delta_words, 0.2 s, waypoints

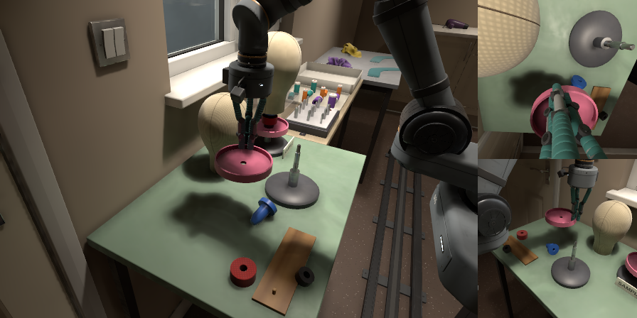R 33 369 655, -1 100 0, 92 1 40, 10. Camera 546, 2 54 84, 100 -4 0

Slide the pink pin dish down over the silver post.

R right 44 up 16 away 33 ccw 13 close 10
